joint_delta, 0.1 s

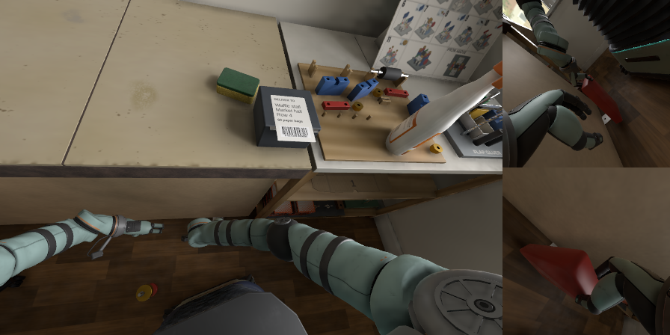R joints 58 7 -76 43 47 -89 124, 412 -92 233, -47 -15 -87, 77 -56 -31, 2, tips 10 28 103, 15 44 104, 4 41 101. L joints 73 34 -107 44 -16 50 29, 490 141 289, -3 -19 -98, 17 97 -19, 35, tips 12 -15 104, 18 -63 105, 4 -63 105. Torso joints 23. Base. Head -22 36. Camera 318 -32 1056, 37 -30 -88, -33 -93 18

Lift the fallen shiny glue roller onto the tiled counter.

R486525497549481488544498t510533482i501488495m500491495 L500499500499500501500501t500500500i500500500m500500500 B500500500 E501500
